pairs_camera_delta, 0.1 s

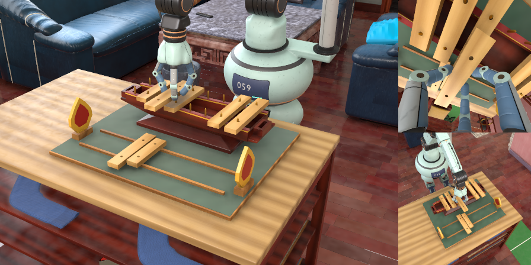R -65 -110 1324, -2 87 49, 85 27 -45, 36, tips 0 -33 146, 19 12 145, -20 12 145. Base. Camera 711, 1 -87 -49

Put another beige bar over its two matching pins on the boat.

position x=+55 y=-3 z=+4 rotation rx=+0.1 ry=+0.1 rz=-0.3 grip=-15 thumb thumb_x=+0 thumb_y=+11 thumb_z=-3 index index_x=-1 index_y=-8 index_z=-2 middle middle_x=+1 middle_y=-7 middle_z=-1 | base forward=+0 left=+0 turn_left=+0.0
